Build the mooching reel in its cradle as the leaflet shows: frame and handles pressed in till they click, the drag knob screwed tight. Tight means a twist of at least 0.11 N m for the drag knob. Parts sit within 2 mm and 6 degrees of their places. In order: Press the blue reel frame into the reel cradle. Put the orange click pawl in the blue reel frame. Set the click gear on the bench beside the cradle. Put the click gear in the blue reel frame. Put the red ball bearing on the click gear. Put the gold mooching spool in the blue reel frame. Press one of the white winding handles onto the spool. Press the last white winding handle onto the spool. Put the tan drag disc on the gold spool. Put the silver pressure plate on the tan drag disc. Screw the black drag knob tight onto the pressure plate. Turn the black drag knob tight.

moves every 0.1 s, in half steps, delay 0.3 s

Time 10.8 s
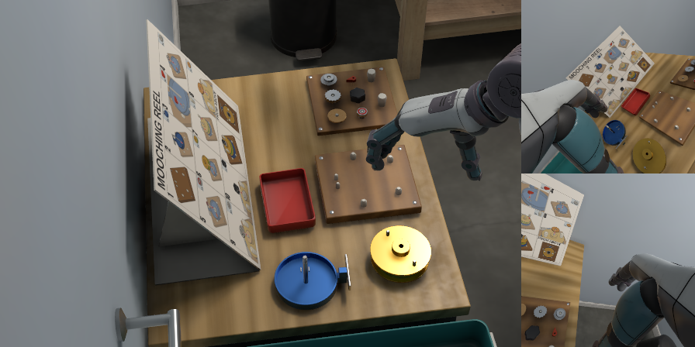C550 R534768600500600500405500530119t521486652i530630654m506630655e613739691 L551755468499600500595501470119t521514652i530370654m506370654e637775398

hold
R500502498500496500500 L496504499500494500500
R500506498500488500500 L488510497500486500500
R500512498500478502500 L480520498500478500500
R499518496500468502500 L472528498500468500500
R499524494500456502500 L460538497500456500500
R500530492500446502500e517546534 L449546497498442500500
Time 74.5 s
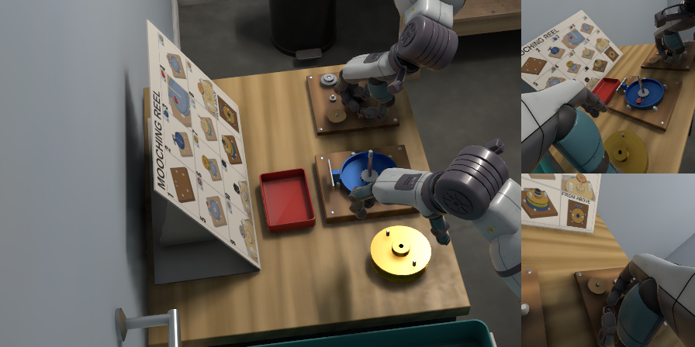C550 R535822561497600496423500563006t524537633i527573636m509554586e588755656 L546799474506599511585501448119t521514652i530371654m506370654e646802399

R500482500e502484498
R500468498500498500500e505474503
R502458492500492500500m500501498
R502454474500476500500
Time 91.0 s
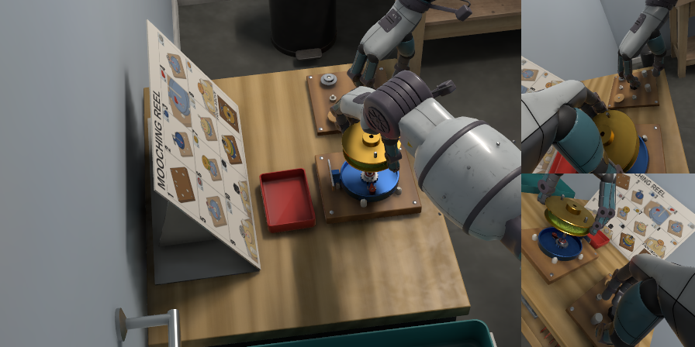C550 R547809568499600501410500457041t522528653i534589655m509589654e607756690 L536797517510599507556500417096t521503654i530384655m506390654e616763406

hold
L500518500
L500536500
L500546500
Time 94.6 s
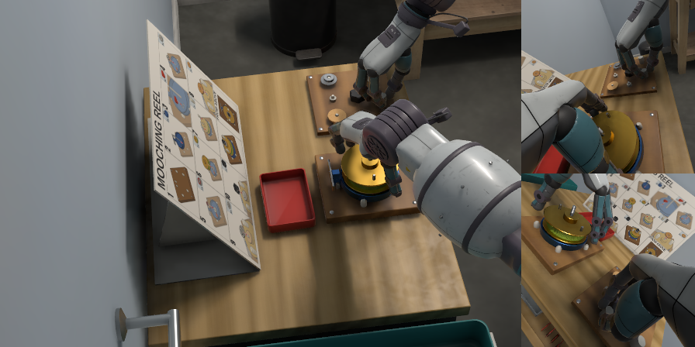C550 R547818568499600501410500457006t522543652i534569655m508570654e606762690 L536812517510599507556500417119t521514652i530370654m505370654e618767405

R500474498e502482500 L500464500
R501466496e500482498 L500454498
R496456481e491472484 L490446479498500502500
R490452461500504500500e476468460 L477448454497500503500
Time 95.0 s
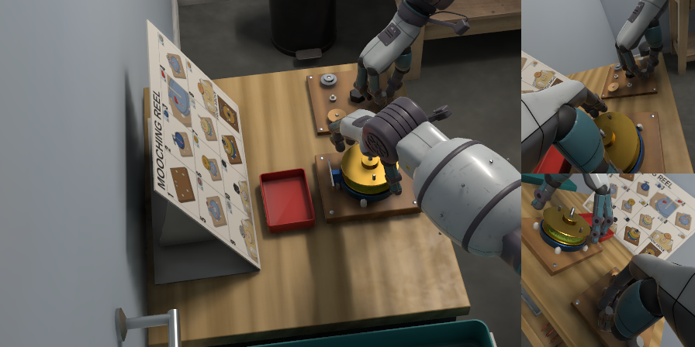C550 R547817568499600501410500457006t522542653i535568655m509570655e606761690 L535810517509599507556500417119t521514652i530371654m505370654e617766405

R481450426500506500500e457464432 L461466422497500503500
R473452398500508500500e445460404 L450488399497502505500
R468452381500510500500e439460385 L444500388496502507500
R469452379500512500500e446460378 L444500388494500507500e513516495
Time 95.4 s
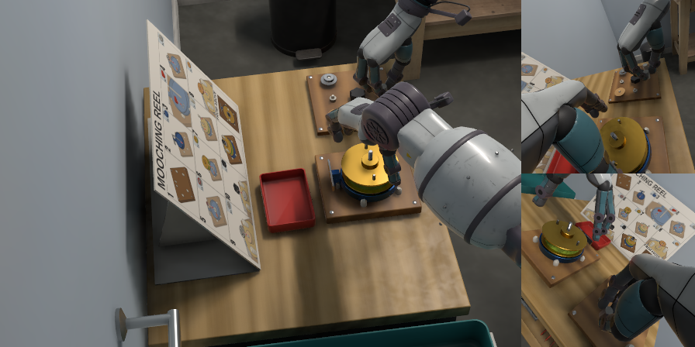C550 R546808565499600500409499458006t522542653i535568655m509570655e604755687 L533799512508600505557500418119t521514652i530371654m505370654e618765405

R471456379500510502500e453462375 L450500397494500507500e511522494
R475460380500510502500e462464373 L458498411494500507500
R486474383e468478381 L465500427
R498486387500504502500e475484386 L471498445497500503500
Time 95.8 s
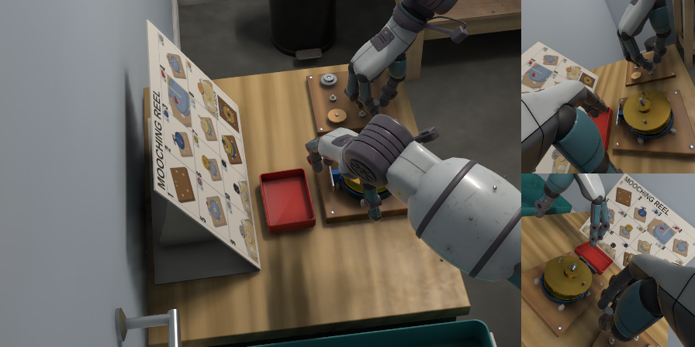C550 R540798542500600500407500464006t522542653i535568655m509570655e593747664 L522798490504600503556501417119t521514652i530371654m505370654e622771403

R504506407e482498412 L480500461497500503500
R506518432500502502500e488504434 L487500473
R504528462e493510468 L493498486498500502500
R501530484
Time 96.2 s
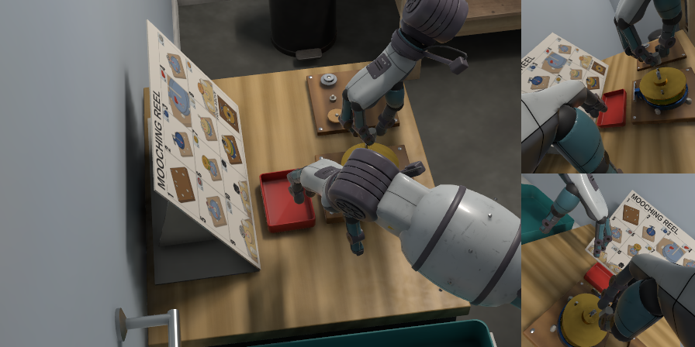C550 R536792517501600501405501469006t522542653i535568655m509570655e586742639 L514797474501600501556501417119t521514652i530371654m505370654e623773402

R501528496
R500522500
R500512500
hold
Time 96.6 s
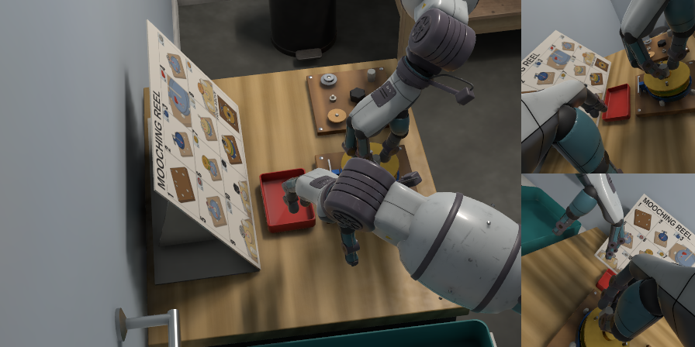C550 R537797507500600501405500470006t522542653i535568655m509570655e584743629 L512797470499600500556501417119t521514652i530371654m505370654e623773402

hold
L500500500
hold
hold
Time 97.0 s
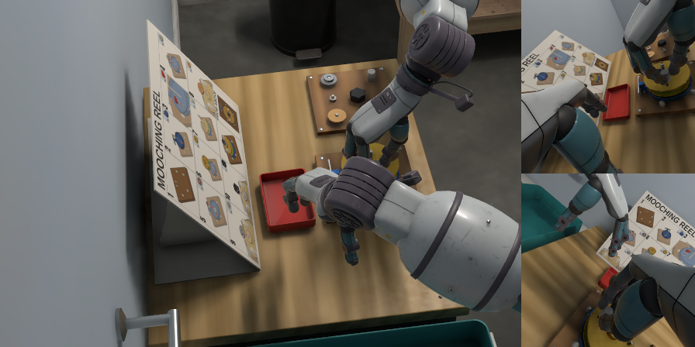C550 R537800507500600500405500470006t522542653i535568655m509570655e583745629 L512797470499600500556500417119t521514652i530371654m505370654e623773402

hold
R500502500
R498504500
R498508498
R498510498
R500512500
R500512500
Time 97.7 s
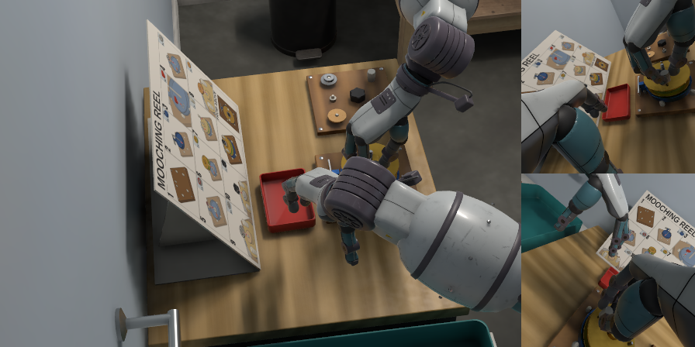C550 R537801507500600500405500470006t522542653i535568655m509570655e583746629 L512797470499600500556500417119t521514652i530371654m505370654e623773402

R500510500
hold
hold
hold
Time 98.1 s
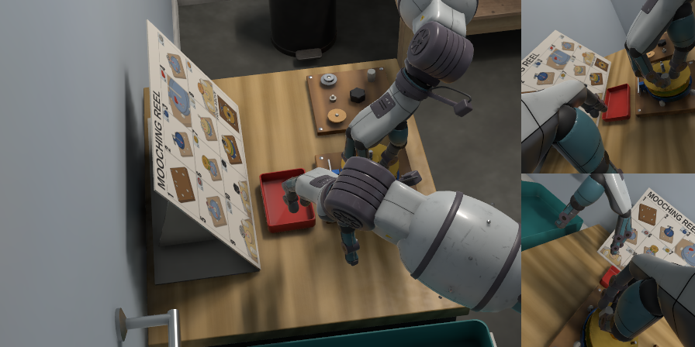C550 R537803507500600500405500470006t522542653i535568655m509570655e583747629 L512797470499600500556500417119t521514652i530371654m505370654e623773402

hold
R500506502
R500512502
R500514500
R498514500
R498518500
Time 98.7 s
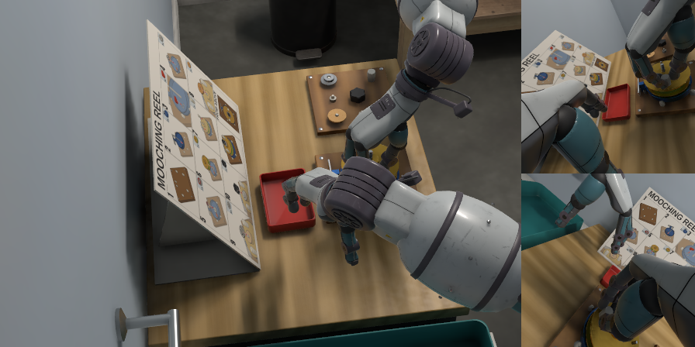C550 R537804507500600500405500470006t522542653i535568655m509570655e583747629 L512797470499600500556500417119t521514652i530371654m505370654e623773402

R500520500
R500520500e500502500
hold
R498514502
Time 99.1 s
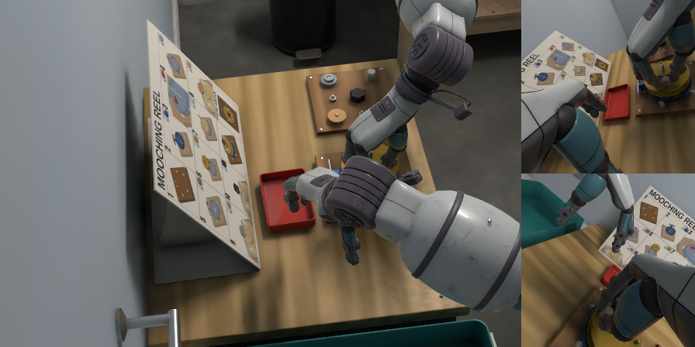C550 R537805507499600500405499470006t522542653i535568654m509569654e582748629 L513797470499600500556500417119t521514652i530371654m505370654e623773402

R498508502
R498502502
R498498502
hold
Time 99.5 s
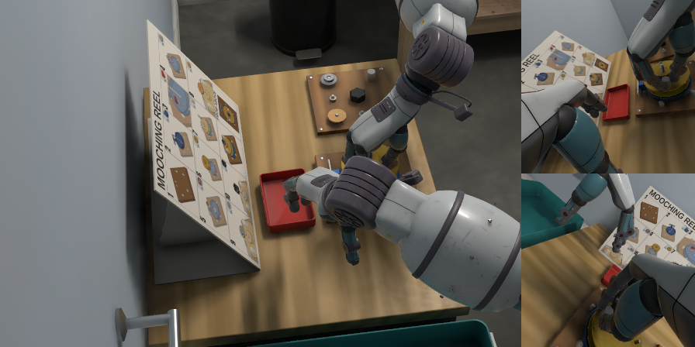C550 R537805507499600500405499470006t522542653i535568655m509569654e582748629 L513797470499600500556500417119t521514652i530371654m505370654e623773402

hold
R500500500
hold
hold
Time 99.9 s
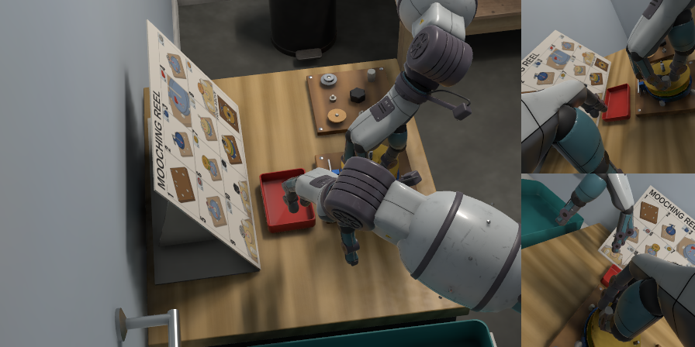C550 R537805507500600500405500470006t522542653i535568655m509569654e583748629 L512797470499600500556500417119t521514652i530371654m505370654e623773402

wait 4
Rt501520493i497491496m499490495
R500502500t501509497i499496498m499495498
Rt500499500i501500500m500499500
Ri500501500m500501500
hold
R500500500t500500499i499501500m500501500
R500488500t500499500i500502500m500502500
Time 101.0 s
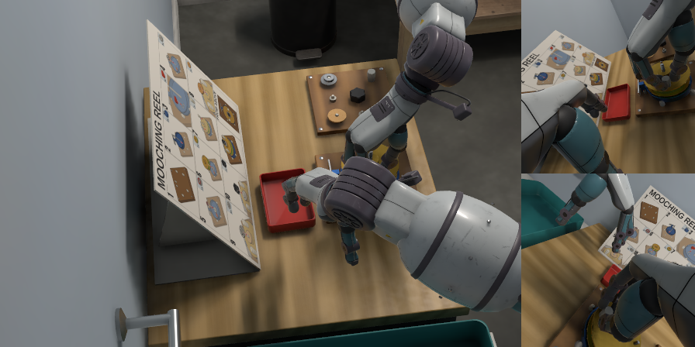C550 R537805507500600500405500470008t522541653i535569654m509569655e582748629 L512797470499600500556500417119t521514652i530371654m505370654e623773402

R500472500t500494500i500507500m500507500
R500454502t499490500i500514500m500513499
R500448510t499489501i499514500m500513500e509468506
R495458544t500490500i499512500m500511500e512476539
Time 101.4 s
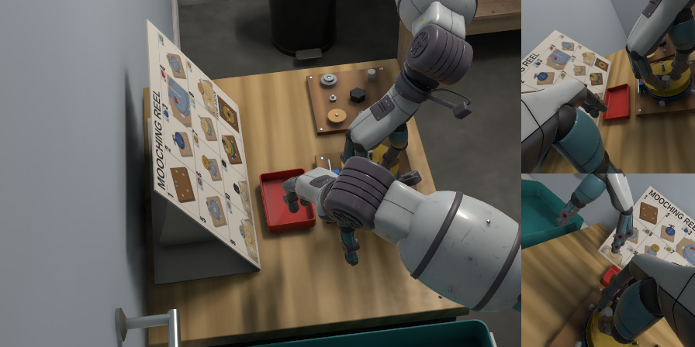C550 R537803507500600500405500470012t522539653i535572655m509572655e583747629 L512797470499600500556500417119t521514652i530371654m505370654e623773402

R490476584t500494500i499506500e516492579
R489494616500502500500t500498500i500502500e522504609
R495506630t500501500e528508617
R504518632e535516622
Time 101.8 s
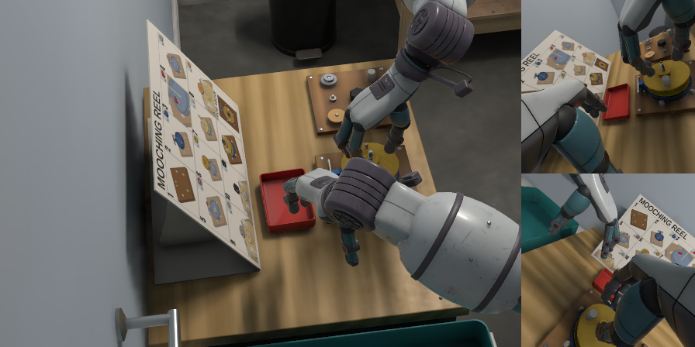C550 R536794512499600501405500470040t521527653i534588655m509587654e584742632 L513797470499600500556501417119t521514652i530371654m505370654e623773402

R511528629500502498500e541524623
R515532628e547524616
R517532629500502498500e553528616
R519534629e560530611
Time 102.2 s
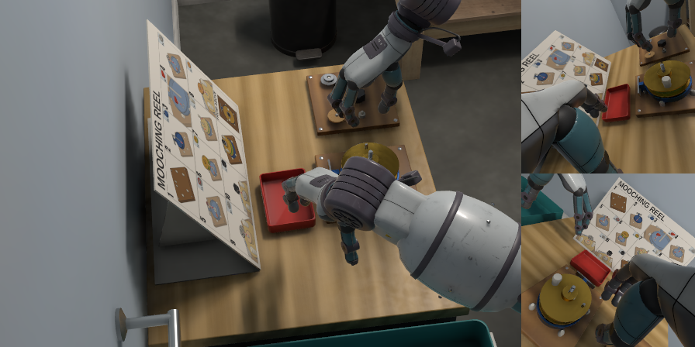C550 R536796539499600500404499471041t522527653i534589655m509589654e590744656 L512797470499600500556501417119t521514652i530371654m505370654e623773402

R518534625500502498500e564526602 L500500500
R514528605
R513520585
R509518563
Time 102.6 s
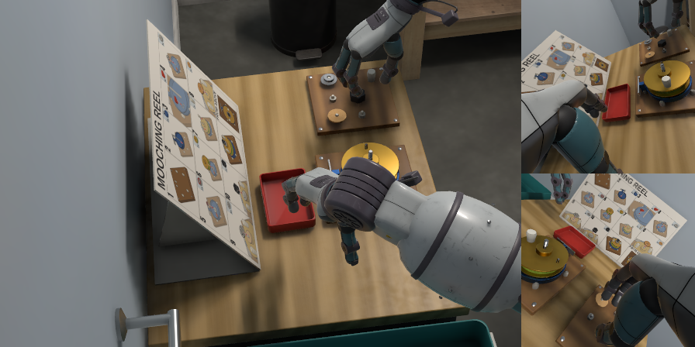C550 R540803566499600500404499472041t522527653i534589655m509589654e601750681 L512797470499600500556501417119t521514652i530371654m505370654e623773402

R506514546
R503508533
R503506523e515496514
R501504513500502500500e509492506
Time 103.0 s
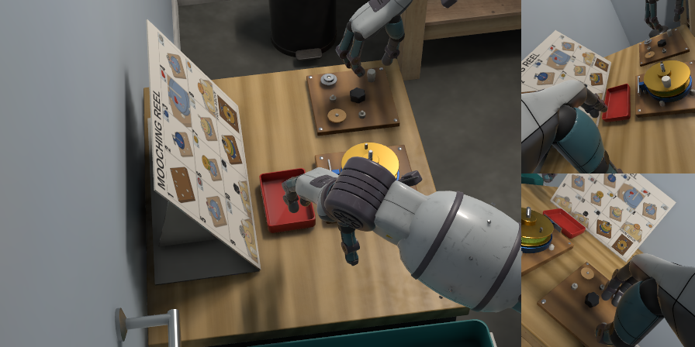C550 R542808583499600500404499472041t522527653i534589655m509589654e613756696 L512797470499600500556501417119t521514652i530371654m505370654e623773402

Re502496500
hold
hold
R500498500
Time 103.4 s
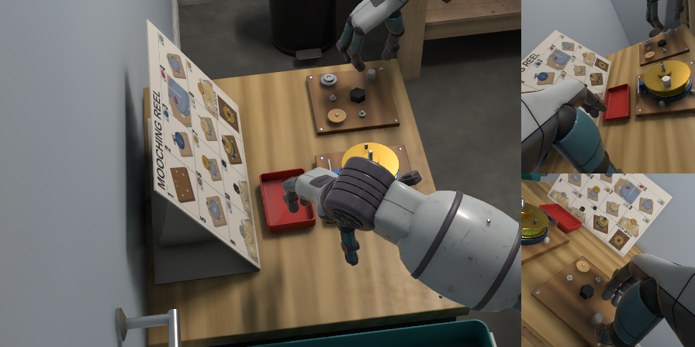C550 R543809587499600500404499473041t522527653i534589655m509589654e616756700 L512797470499600500556500417119t521514652i530371654m505370654e623772402

hold
Rt500501500i500499500m500499500
R500516500t500504500i500495500m500496500
R498536500t500505500i500495500m500495500
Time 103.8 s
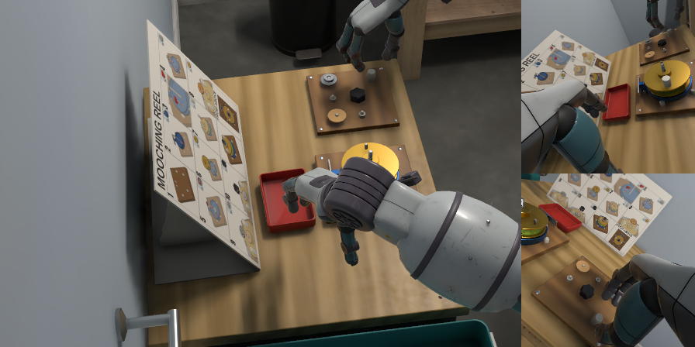C550 R543809587499600500404499473041t522527653i534589655m509589654e616756700 L512797470499600500556500417119t521514652i530371654m505370654e623773402

R498544500i500494500m500495500
R500538500t500504500i500494500m500495500
R500526500t500503500i500494500m500495500
R500516500t500504500i500494500m500495500
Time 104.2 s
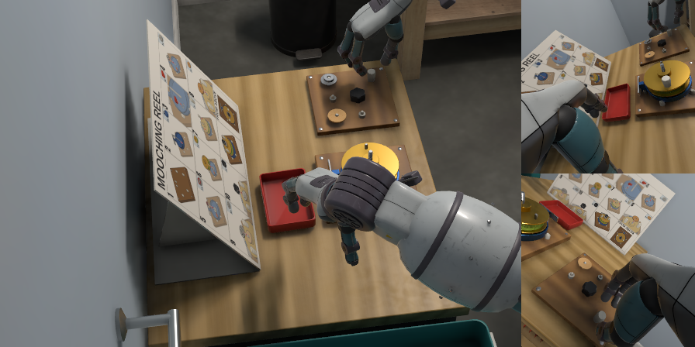C550 R543813587499600500404499473033t522531653i534584655m509585654e616758700 L512797470499600500556500417119t521514652i530371654m505370654e623773402

R500508500t499504500i500494500m500495500
Rt499504500i500494500m500495500
Rt500504500i500494500m500495500
Rt500504500i500494500m500495500
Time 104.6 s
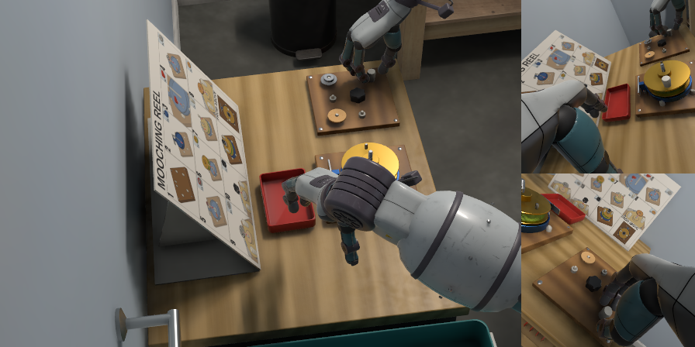C550 R543818587499600500404499473022t522535653i534577655m509578654e616762701 L512797470499600500556500417119t521514652i530371654m505370654e623773402

Rt500504500i500494500m500495500
Rt500499500i499499499m500495500
Rt500499500m500495500
Rt501505499i499496499m500499499
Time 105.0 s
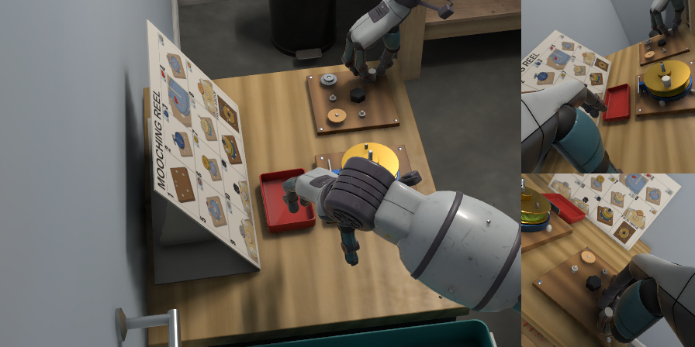C550 R543818587499600500404499473012t521539653i534570655m509572654e616762701 L512797470499600500556500417119t521514652i530371654m505370654e623773402

Rt501515496i499491498m500497498
Rt502521494i498489497m499495497
Rt502519495m499494497
Rt503517495
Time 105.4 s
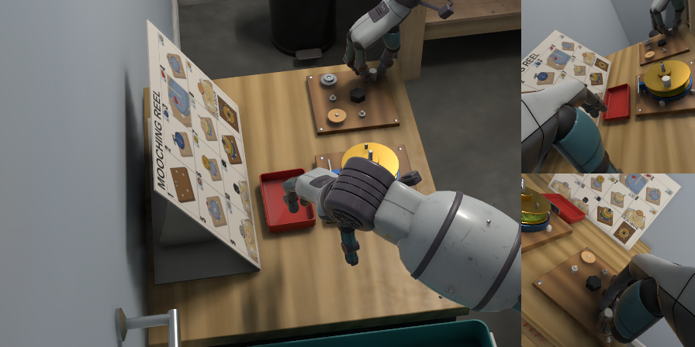C550 R543818587499600500404499473010t521538653i534569655m509569654e616762701 L512797470499600500556500417119t521514652i530371654m505370654e623773402

Ri498489496
R500500500m500493497
hold
R500498500
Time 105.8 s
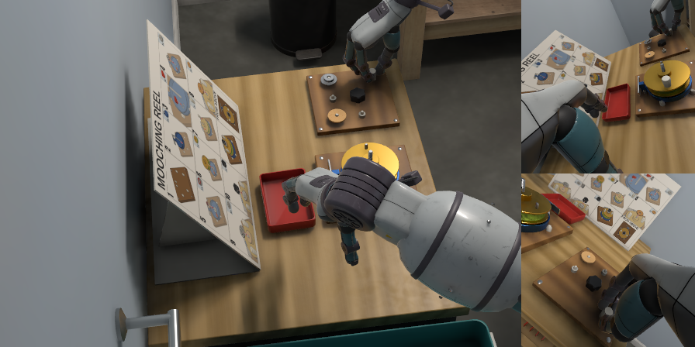C550 R543818587499600500404499473007t520541653i534569655m508569654e616762701 L512797470499600500556500417119t521514652i530371654m505370654e623773402

R500490500
R500480498
R500470498e501474496
R500464492
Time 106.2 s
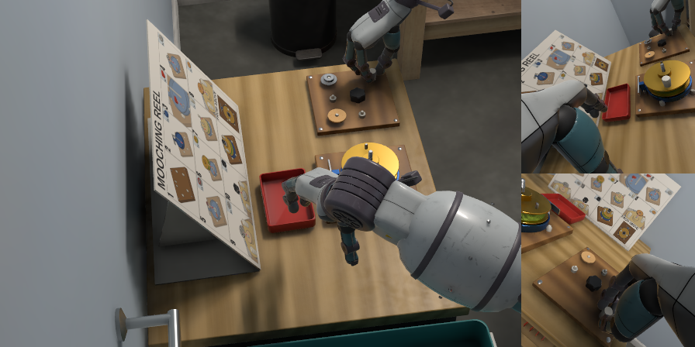C550 R543818587499600500404499473007t521541653i535568655m509569654e616762701 L512797470499600500556500417119t521514652i530371654m505370654e623773402

R496458471
R492456443500498500500
R487462409e442466426
R484466382502498500500e429464403
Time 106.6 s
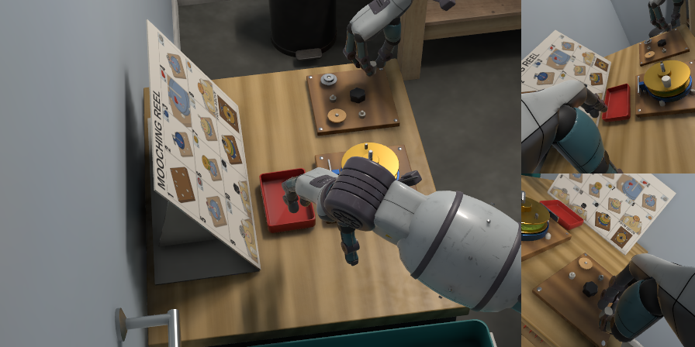C550 R543811586499600500404499473007t521541653i535568655m509569654e616758700 L512797470499600500556500417119t521514652i530371654m505370654e623773402

R484466366502498500500e424468388
R484466366500498500500e433472385
R485472370500498500500e441476385
R485478380t503518494i497488495m499492496e452478391
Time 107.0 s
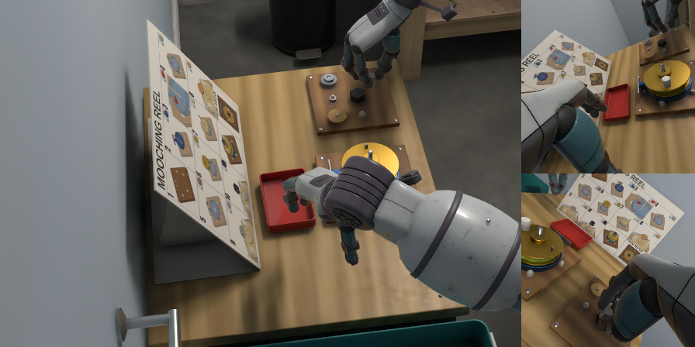C550 R540804566500600501404500472007t521541653i535568655m509569654e605752686 L512797470499600500556500417119t521514652i530371654m505370654e623773402

R489492399500498502500t504521493i496487495m499491496e462490408
R490500422t504523492i496486494m499490495e473500433
R493508445498498502500e483504455
R496510462
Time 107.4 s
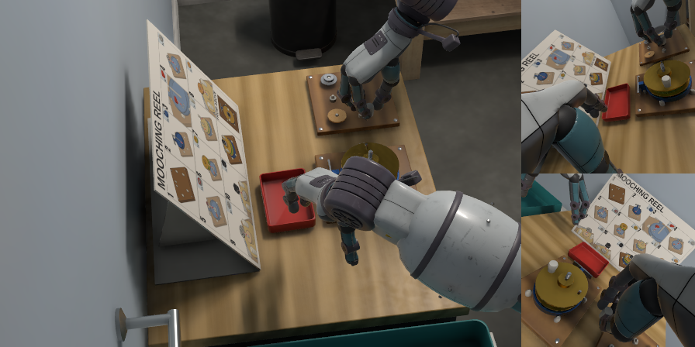C550 R537798539500600501404501471006t521541653i535568655m509569654e592746662 L512797470500600500556500417119t521514652i530371654m505370654e623773402

R497508475
R498504481
R498502489
hold
